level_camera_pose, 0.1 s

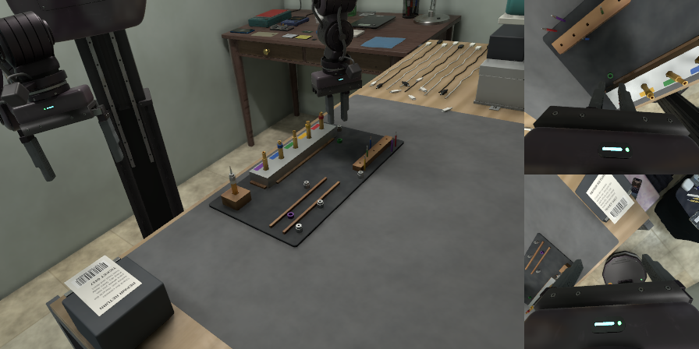R -348 319 594, 12 99 -13, -98 10 -15, 110. L 131 461 947, 0 100 0, -97 0 -23, 24. Base. Camera 539, -7 54 84, 99 13 0
R413580398512599487402510485110 L533615487500600500403500477024 B500500500

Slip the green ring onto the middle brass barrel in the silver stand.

L534620486500600500407500463024
